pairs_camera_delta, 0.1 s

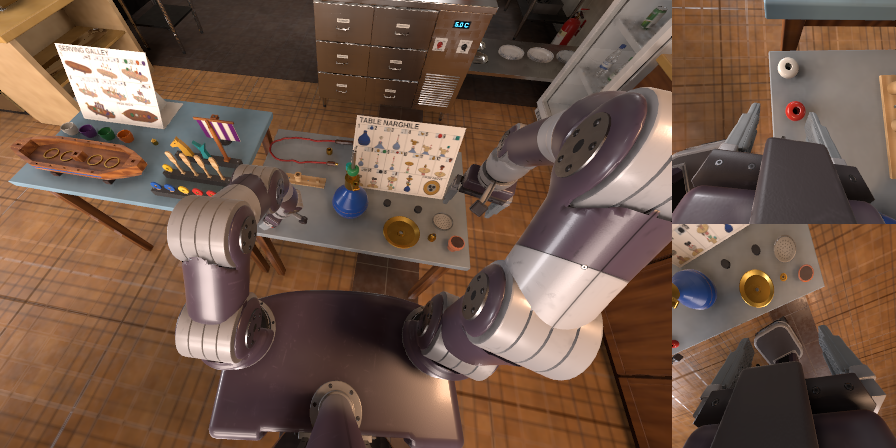R 334 -50 643, 5 37 93, 92 35 -19, 94. L -253 -20 956, -53 22 82, 39 -79 47, 66. Base. Camera 933, 0 -49 -87

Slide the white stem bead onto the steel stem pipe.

R: position x=+0 y=+0 z=+0 rotation rx=-0.1 ry=+0.1 rz=+0.0 | L: position x=-49 y=-12 z=+23 rotation rx=+0.9 ry=-4.7 rz=-4.2 | base forward=+0 left=+0 turn_left=+0.0
